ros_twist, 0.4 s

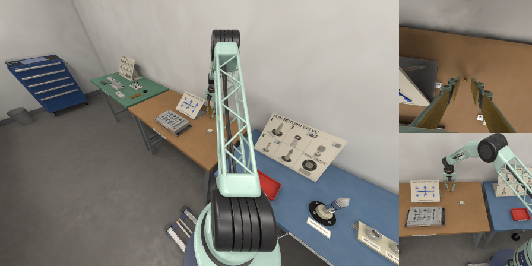R 666 -725 65, 0 0 -100, -100 1 0, 36. Camera 35 148 819, 49 -54 -69, -74 -67 0

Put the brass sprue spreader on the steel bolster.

twist: {linear: {x: 0.000, y: 0.000, z: -0.052}, angular: {x: 0.01, y: 0.00, z: 0.00}}
gripper: {position: 0.000}
